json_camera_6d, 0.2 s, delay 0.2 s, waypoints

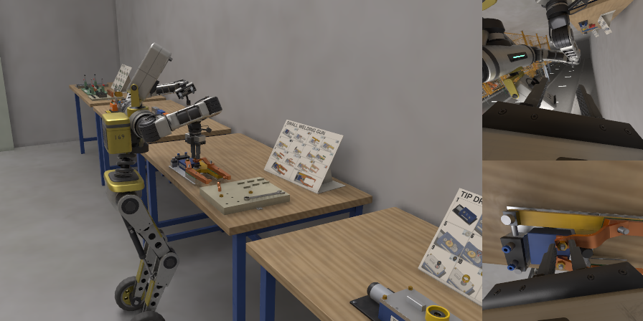R -242 -22 2476, 0 95 30, 74 20 -64, 25. L -294 -362 2538, 20 36 -91, 89 -45 2, 56. Base. Camera 1664, 0 -95 -30
{"right": {"position": [-0.242, -0.022, 2.476], "rotation": [0.667, -0.221, 0.711, 0.745, 0.202, -0.636], "gripper": 0.025}, "left": {"position": [-0.294, -0.362, 2.538], "rotation": [0.405, 0.817, 0.409, 0.891, -0.453, 0.022], "gripper": 0.056}, "base": [0.000, 0.000, 0.000]}

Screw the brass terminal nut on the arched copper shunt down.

{"right": {"position": [-0.241, -0.023, 2.476], "rotation": [-0.112, -0.297, 0.948, 0.994, -0.033, 0.107], "gripper": 0.025}, "left": {"position": [-0.294, -0.362, 2.538], "rotation": [0.403, 0.818, 0.410, 0.892, -0.451, 0.023], "gripper": 0.056}, "base": [0.000, 0.000, 0.000]}
